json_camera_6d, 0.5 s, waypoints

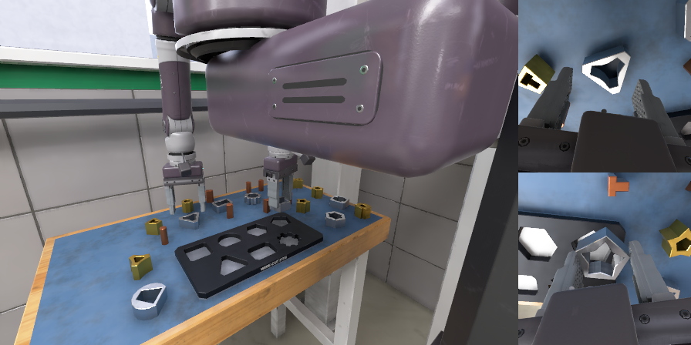R 59 73 655, 1 95 30, 62 -24 75, 54. L -194 95 643, 1 96 29, 98 -6 16, 69. Base. Camera 1134, -1 -96 -29
{"right": {"position": [0.059, 0.073, 0.655], "rotation": [-0.785, -0.174, 0.594, 0.619, -0.243, 0.747], "gripper": 0.054}, "left": {"position": [-0.194, 0.095, 0.643], "rotation": [-0.172, -0.284, 0.943, 0.985, -0.064, 0.160], "gripper": 0.069}, "base": [0.000, 0.000, 0.000]}

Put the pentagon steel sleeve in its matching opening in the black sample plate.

{"right": {"position": [0.059, 0.102, 0.640], "rotation": [-0.797, -0.171, 0.579, 0.604, -0.239, 0.760], "gripper": 0.044}, "left": {"position": [-0.194, 0.095, 0.643], "rotation": [-0.172, -0.283, 0.943, 0.985, -0.064, 0.161], "gripper": 0.069}, "base": [0.000, 0.000, 0.000]}
